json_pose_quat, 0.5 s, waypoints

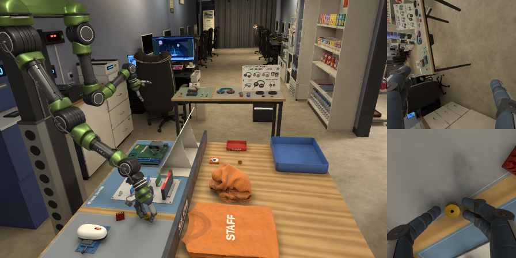R 602 -378 838, 0 0 -100, -87 50 0, 35, tips 0 -26 145, 12 25 147, -12 25 146. L 265 635 1123, 32 71 -62, -25 -57 -78, 126, tips 0 75 145, 12 -74 147, -12 -74 147. Base. Camera 999 -1209 1624, -18 90 -39, 98 18 -5
{"right": {"position": [0.602, -0.378, 0.838], "rotation": [0.001, 0.502, -0.865, 0.001], "gripper": 0.035, "thumb": [0.000, -0.026, 0.145], "index": [0.012, 0.025, 0.147], "middle": [-0.012, 0.025, 0.146]}, "left": {"position": [0.265, 0.635, 1.123], "rotation": [0.426, -0.880, 0.190, -0.093], "gripper": 0.126, "thumb": [0.000, 0.075, 0.145], "index": [0.012, -0.074, 0.147], "middle": [-0.012, -0.074, 0.147]}, "base": [0.000, 0.000, 0.000]}

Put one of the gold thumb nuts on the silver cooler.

{"right": {"rotation": [0.002, 0.501, -0.865, 0.002], "gripper": 0.000, "thumb": [0.000, 0.008, 0.131], "index": [0.012, -0.004, 0.137], "middle": [-0.012, -0.003, 0.137]}}
